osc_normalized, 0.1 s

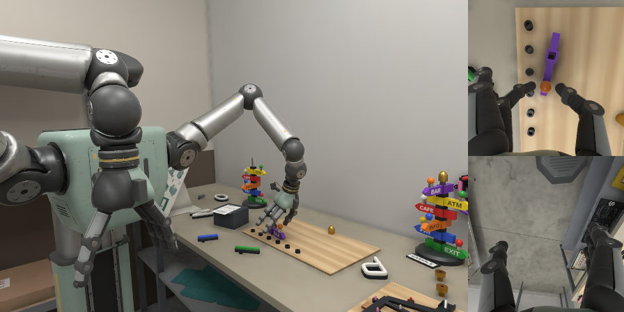R 444 -195 266, 0 0 -100, 0 100 0, 126, tips 0 -75 145, 23 74 147, 0 74 147, -23 74 147. L 301 528 70, -34 9 -94, 35 93 -3, 32, tips 0 25 144, 23 -89 140, 0 -25 146, -23 -89 140. Base. Camera 880 -448 485, -63 77 -13, 78 63 -4

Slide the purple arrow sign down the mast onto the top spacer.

[0.000, 0.000, 0.000, 0.000, 0.000, 0.000, -1.00, 0.000, 0.000, 0.000, 0.000, 0.000, 0.000, 0.000, 0.000, 0.000, 0.000, 0.000, 0.000, -0.028, 0.015, 0.018, -0.016, -0.044, -0.015, 0.42, 0.000, -0.006, -0.003, 0.000, -0.011, -0.008, 0.000, 0.000, 0.000, 0.000, -0.010, -0.012, 0.000, 0.000, 0.000]
